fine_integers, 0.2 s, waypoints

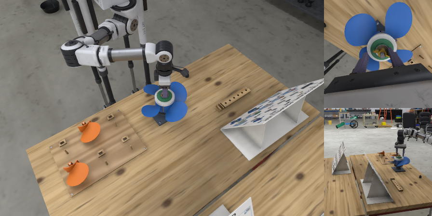R 644 -38 166, 0 1 -100, 82 -58 -1, 56. Base. Camera 1177 -411 952, -48 32 -82, 57 82 -1
64406,-3848,16617,-27804,-14362,-135,5612,0,0,0

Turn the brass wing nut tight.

64794,-4315,16417,-27818,-14381,-37,5607,-17,3,0
